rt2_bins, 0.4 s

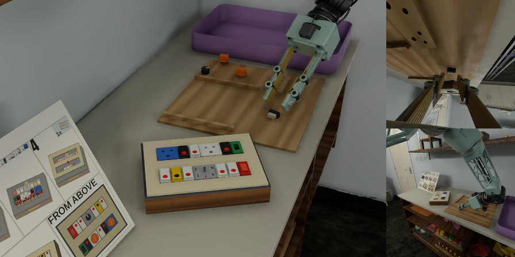R 894 -231 60, 21 78 -59, -97 25 0, 43. Base. Camera 614 936 758, 35 -75 -56, -91 -41 -1

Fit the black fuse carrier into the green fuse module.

0 128 128 115 128 128 128 193 128 128 128
